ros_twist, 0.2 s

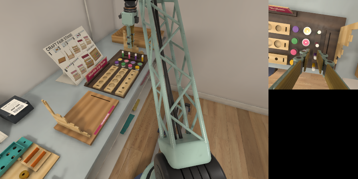R 873 -448 959, -2 2 -100, 50 -87 -2, 27. Base. Head -38 44. Camera 45 160 1443, 57 -44 -70, -61 -79 0

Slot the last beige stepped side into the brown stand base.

twist: {linear: {x: 0.144, y: -0.179, z: -0.025}, angular: {x: 0.00, y: 0.00, z: 0.00}}
gripper: {position: 0.027}
cmd_vel: {linear: {x: 0.000, y: 0.000}, angular: {z: 0.00}}
head: {pan: 0.00, tilt: 0.00}
